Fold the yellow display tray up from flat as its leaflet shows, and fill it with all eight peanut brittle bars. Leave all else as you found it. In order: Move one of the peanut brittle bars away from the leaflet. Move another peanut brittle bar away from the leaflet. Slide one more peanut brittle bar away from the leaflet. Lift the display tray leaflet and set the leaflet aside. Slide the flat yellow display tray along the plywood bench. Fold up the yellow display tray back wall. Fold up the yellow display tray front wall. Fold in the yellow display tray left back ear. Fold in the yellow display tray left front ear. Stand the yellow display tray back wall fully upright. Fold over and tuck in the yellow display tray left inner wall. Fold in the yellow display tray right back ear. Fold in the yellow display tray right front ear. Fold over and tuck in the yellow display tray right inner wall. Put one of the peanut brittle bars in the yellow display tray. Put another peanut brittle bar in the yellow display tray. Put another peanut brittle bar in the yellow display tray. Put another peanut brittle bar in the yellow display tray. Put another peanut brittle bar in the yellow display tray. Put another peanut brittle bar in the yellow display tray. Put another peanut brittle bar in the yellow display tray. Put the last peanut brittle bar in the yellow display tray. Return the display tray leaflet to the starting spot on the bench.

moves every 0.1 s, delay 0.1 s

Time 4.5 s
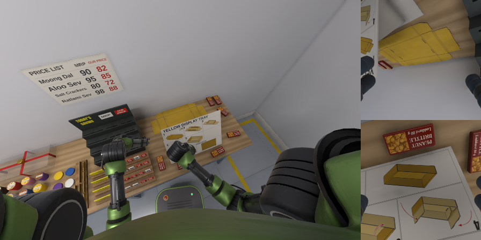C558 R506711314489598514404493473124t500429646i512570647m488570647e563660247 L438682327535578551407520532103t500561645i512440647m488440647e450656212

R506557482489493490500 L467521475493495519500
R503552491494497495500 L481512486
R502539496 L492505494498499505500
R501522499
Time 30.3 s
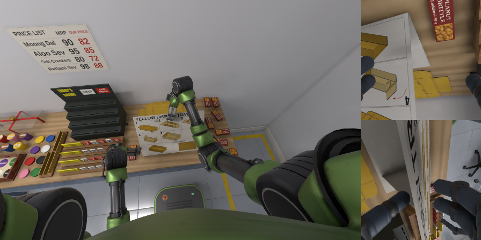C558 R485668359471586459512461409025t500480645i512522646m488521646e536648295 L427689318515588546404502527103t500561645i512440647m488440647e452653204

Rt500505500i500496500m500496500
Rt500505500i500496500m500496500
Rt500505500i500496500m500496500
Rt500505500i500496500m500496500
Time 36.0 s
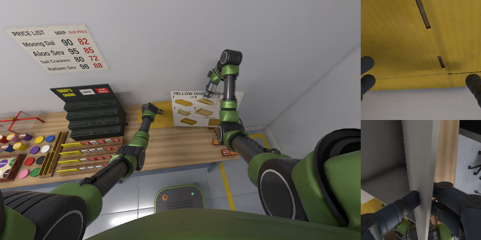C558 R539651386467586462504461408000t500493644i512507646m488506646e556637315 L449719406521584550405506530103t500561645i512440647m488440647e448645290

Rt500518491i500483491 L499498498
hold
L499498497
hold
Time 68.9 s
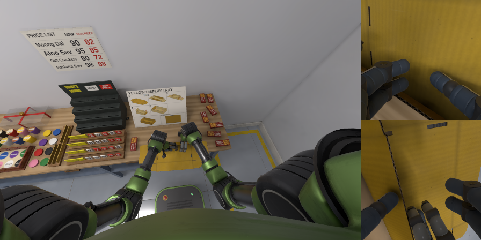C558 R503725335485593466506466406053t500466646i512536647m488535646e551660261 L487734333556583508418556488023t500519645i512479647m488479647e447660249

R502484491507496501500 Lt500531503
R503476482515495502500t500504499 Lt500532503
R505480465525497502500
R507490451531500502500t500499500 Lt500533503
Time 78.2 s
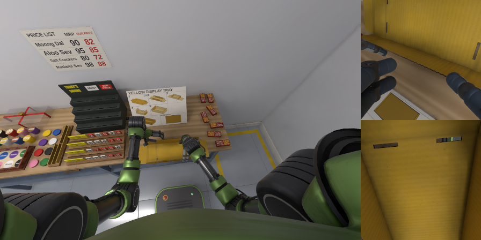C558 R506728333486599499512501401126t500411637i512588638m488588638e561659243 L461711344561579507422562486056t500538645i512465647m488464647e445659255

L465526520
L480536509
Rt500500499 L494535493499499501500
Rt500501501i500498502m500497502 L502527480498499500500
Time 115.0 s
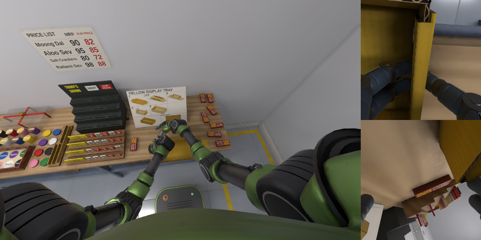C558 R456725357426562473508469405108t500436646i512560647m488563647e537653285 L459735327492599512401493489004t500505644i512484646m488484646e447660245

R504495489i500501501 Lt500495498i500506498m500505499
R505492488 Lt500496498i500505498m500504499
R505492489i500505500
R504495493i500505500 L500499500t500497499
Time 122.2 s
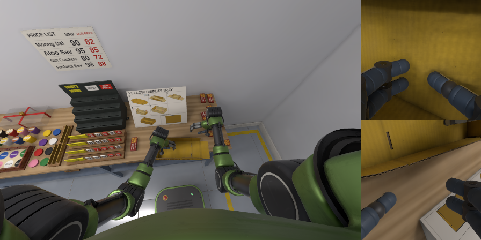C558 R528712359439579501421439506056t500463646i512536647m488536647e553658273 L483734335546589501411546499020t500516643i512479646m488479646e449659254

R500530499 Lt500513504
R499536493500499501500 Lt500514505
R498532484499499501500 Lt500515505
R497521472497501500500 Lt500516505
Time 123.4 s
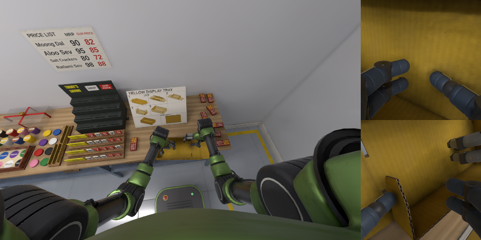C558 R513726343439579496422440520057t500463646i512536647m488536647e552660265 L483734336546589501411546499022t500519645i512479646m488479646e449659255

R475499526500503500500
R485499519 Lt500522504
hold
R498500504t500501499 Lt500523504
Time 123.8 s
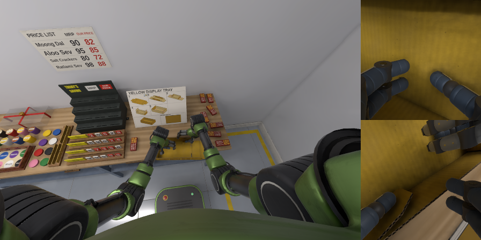C558 R505726350439579498423441524057t500462646i512536647m488536647e548658274 L483734336546589501411546499023t500519645i512479646m488479646e449659255

Lt500523504
Lt500523504
Lt500523504
R507499493501499500500t500502500 Lt500524504
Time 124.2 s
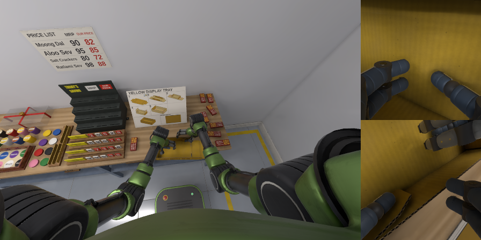C558 R504726351439579498423441525058t500462645i512536647m488536647e548658275 L483734336546589501411546499024t500520645i512479646m488479646e449659255

R517499482501497500500
R531500471501495500500t500502500
R541500465502494500500 Lt500525504
R549500465501494500500
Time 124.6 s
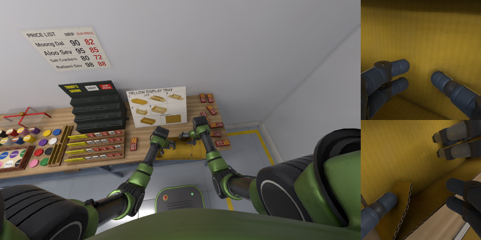C558 R510725345439579497422441521056t500464645i512536647m488536647e550659269 L483734336546589501411546499024t500520645i512479646m488479646e449659255

R553500466501494500500t500499501 Lt500526504
R554500467499495500500
R553501465t500499500
R547501462498497500500
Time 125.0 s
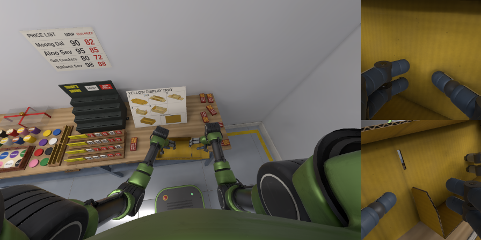C558 R528725334439579493422440516057t500463646i512536647m488536647e554660257 L483733336546589501411546499025t500521645i512479646m488479646e449659255

R538501458497498500500 Lt500526503
R525500455497497500500
R511500453496497499500
R492500461 Lt500526503
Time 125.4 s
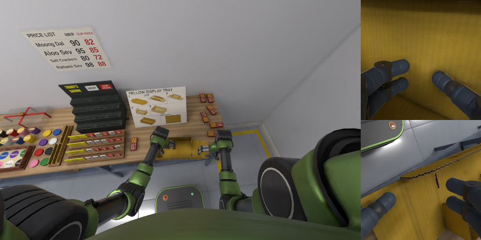C558 R540726320438578490421440516057t500463645i512536647m488536647e553660245 L483733336546589501411546499025t500521645i512479646m488479646e449659255

R474500474 Lt500526503
R465500493
R464500509501499500500 Lt500526503
R471500524505497501500
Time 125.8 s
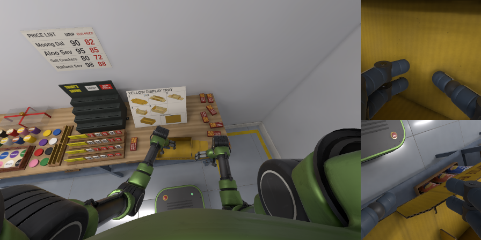C558 R533726312439579487421441515057t500463645i512536647m488536647e554659237 L483733337546589501411546500025t500522645i512479646m488479646e449659255

R479499533509494502500
R480499535512490502500
R475499533514487502500 Lt500527503
R467499523514486502500
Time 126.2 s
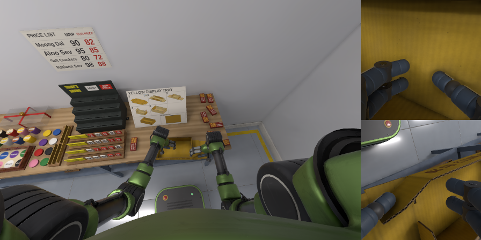C558 R526726320439579490421439506057t500462645i512536647m488536647e555659242 L483733336546589501411546499025t500522645i512479646m488479646e449659255

R461500512514485502500t500501501
R460500499512486502500
R461500488510487502500t500502500
R467500478506490502500
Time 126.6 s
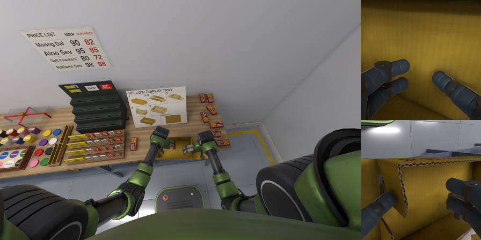C558 R513726325439579492423439481057t500462646i512536647m488536647e556660245 L483733336546589501411546499025t500522646i512479646m488479646e449659255

R473500472502493501500
R482500476
hold
R503500502499502500500
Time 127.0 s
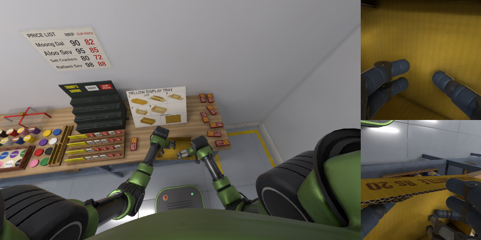C558 R505725317439579490426439473057t500463645i512536647m488536647e560659241 L483733336546589501411546499025t500522646i512479646m488479646e449659255

R514501516498505500500
R527501527496509500500
R538500532494511499500t500501500
R548500526491514499500
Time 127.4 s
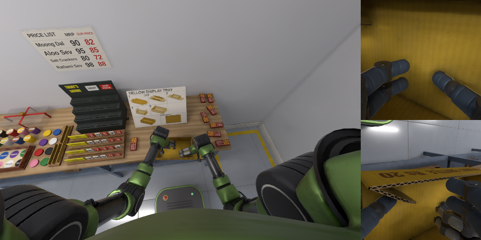C558 R510725322438578491424438479056t500464645i512536647m488536647e559659242 L484733336546589501411546499025t500522646i512479646m488479646e449659255

R555501517489515500500t500499500
R557502502488515502500
R557503488489514505500
R555503476489514508500
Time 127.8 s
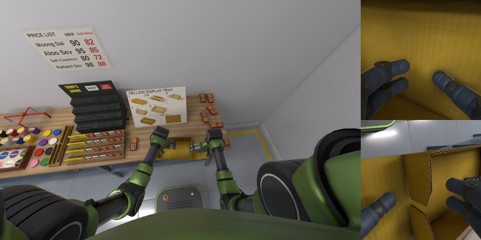C558 R528726327436577492423436499056t500463645i512536647m488536647e555660246 L483733336546589501411546499025t500522646i512479646m488479646e449659255

R553503469490513510500
R549503468491512510500 Lt500528502
R545504470492511509500
R532503477493508507500
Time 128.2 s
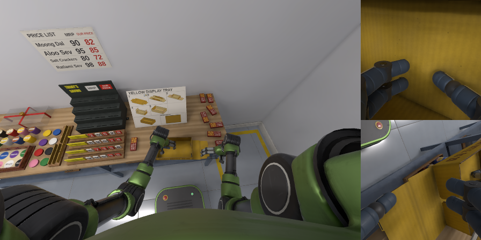C558 R546726318427568495432428518056t500463645i512536647m488536647e551660243 L483733336546589501411546499026t500522645i512479646m488479646e449659255

R518502487 Lt500527503
hold
hold
hold
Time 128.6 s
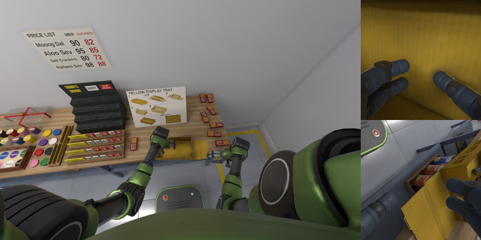C558 R552727313423564496437426525056t500463645i512536647m488536647e549659244 L483733336546589501411546499026t500523645i512479646m488479646e448659255

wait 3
R498501502
Lt500526504
Lt500525504
hold
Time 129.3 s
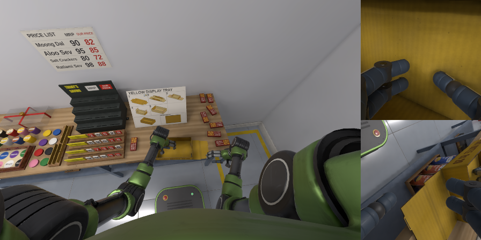C558 R552727314423564495437426525056t500463645i512536647m488536647e549660244 L483733336546589501411546499026t500523645i512479646m488479646e449659255

hold
R497513503499501500500t500502500i500498500m500498500
R495526507497501499500t500505500i500490500m500490500
R491533513497502499500m500494500
R487529519497502499500t500505500i500495500m500495500
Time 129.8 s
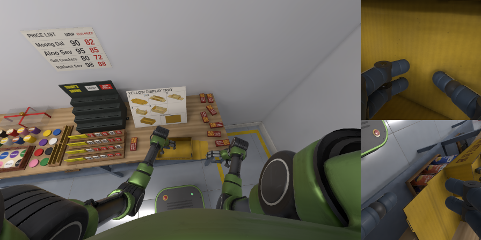C558 R552729314423564495437427526055t500464645i512535647m488535647e550660246 L483733336546589501411546499026t500522646i512479646m488479646e449659255

R484515522t500505500i500496500m500496500
R482499523501499500500t500505500i500498500
R484482518503497500500t500506499i500494499m500494499
R486470515506495500500t500502500i500499500m500499500
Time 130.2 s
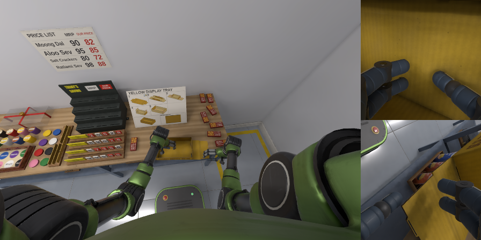C558 R547737321424564495437428529039t500471645i512527647m488527647e553660251 L483733336546589501411546499026t500522646i512479646m488479646e448659255

R486464515509493500500
R483461518511491501500m500501500
R480461521512490501500
R478461522511490501500i500501500
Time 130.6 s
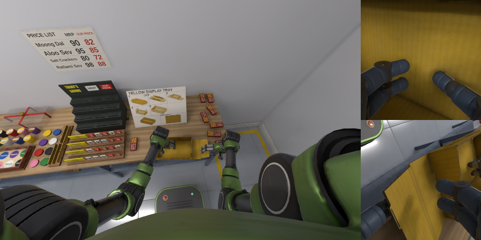C558 R542727326424565495435426517037t500472646i512525647m488526647e553660250 L483733336546589501411546499026t500522646i512479646m488479646e449659255

R474464520510491501500t500502500
R469466516508493501500
R464471511t500503500
R461476507503498501500
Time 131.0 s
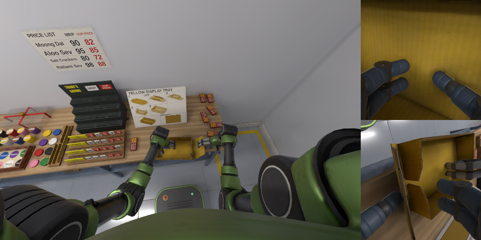C558 R536716332424565494435424503038t500471646i512526647m488526646e553660251 L483733336546589501411546499026t500522646i512479646m488479646e449659255

R460482504501499500500t500503499
R459488501501500499500
R460497500501500496500
R461505499501501495500
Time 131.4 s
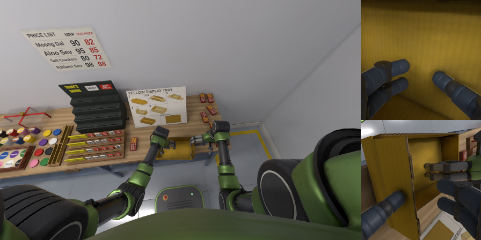C558 R522707334425566495434424498036t500473645i512526647m488526646e554660251 L483733336546589501411546499026t500522646i512479646m488479646e449659255

R464514500500501494500
R467522500500501493500
R473529500500500493500
R481529500501500494500
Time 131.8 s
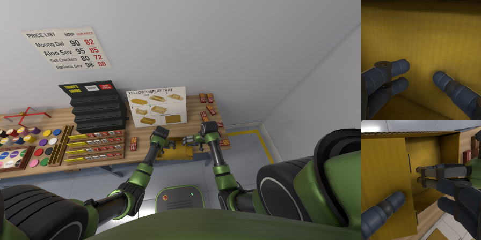C558 R510711334429571496429429499035t500474645i512526647m488526646e554660252 L483733336546589501411546499026t500522646i512479646m488479646e448659255

R495509500500500499500
R510487500500500503500t500499501
R529474501500500506500t500498501 Lt500526503
R546474501500500506500t500497501
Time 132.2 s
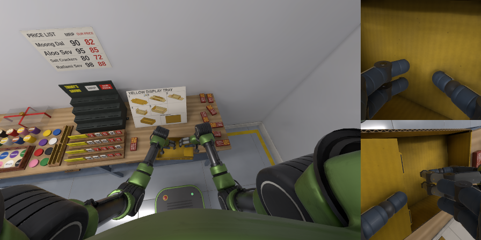C558 R507715334432573496427432498033t500476645i512526647m488526646e555660253 L484733336546589501411546499025t500522646i512479646m488479646e449659255

R558484501500500503500t500497501
R564494502500500500500
R565505502499499497500t500498500
R564514502499499495500
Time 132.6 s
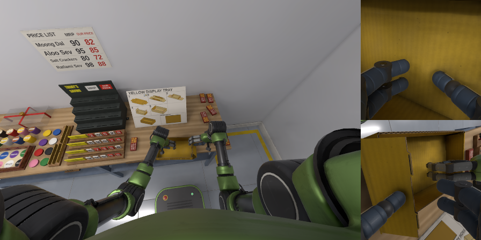C558 R524709334428570496430428498036t500473646i512526647m488526646e554660250 L483733336546589501411546499025t500522646i512479646m488479646e449659255

R557521501499499494500
R548525501499499494500t500501500
R531519500t500501500
hold
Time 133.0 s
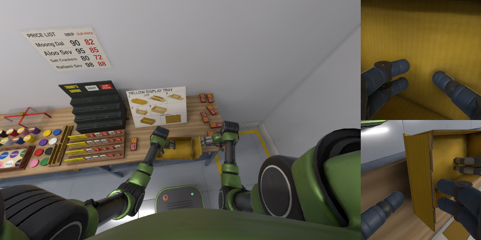C558 R543714335432573495427432498037t500472646i512526647m488526646e553660253 L483733336546589501411546499025t500522646i512479646m488479646e449659255

R505504500
hold
hold
R499500501
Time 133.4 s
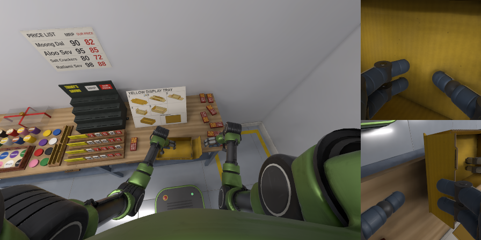C558 R548717335433574494426433498036t500473646i512526647m488526646e554660253 L483733336546589501411546499025t500522646i512479646m488479646e449659255

R498508501
R497522501
R490530501
R479526501
R469515500
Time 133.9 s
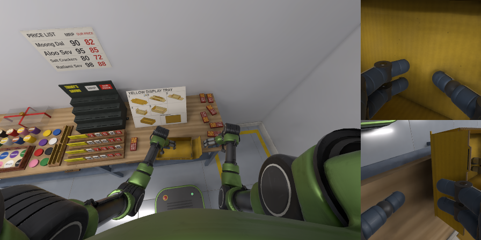C558 R547721335433574494426433498036t500473646i512526647m488526646e554660254 L483733336546589501411546499025t500522646i512479646m488479646e449659255

R462502500
R459494499500501499500
R459491499501501497500 Lt500527502
R460492499501501493500
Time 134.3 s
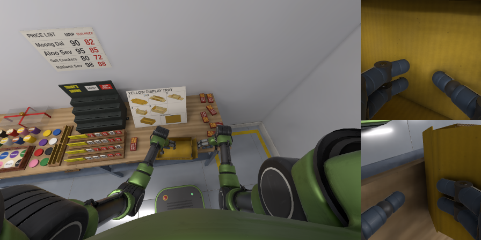C558 R536725335434575494425434498036t500473646i512526647m488526646e554660253 L483733336546589501411546499025t500522646i512479646m488479646e449659255

R462495499502502488500
R466498499504502480500m500501501 Lt500526503
R472502498506503472500
R478508498508503466500m500504502
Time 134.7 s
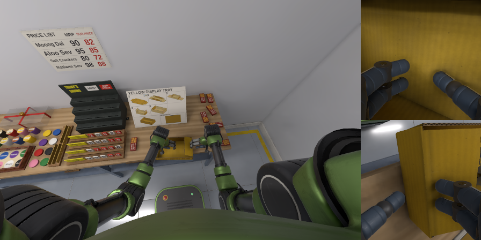C558 R524723335444582497418443498034t500473646i512525646m488523645e554660251 L483733336546589501411546499026t500523645i512479646m488479646e448659255

R483516499509503464500m500504501
R487522500509502465500m500503501
R491525500508501469500m500501500 Lt500526504
R494521501506501476500m500499500
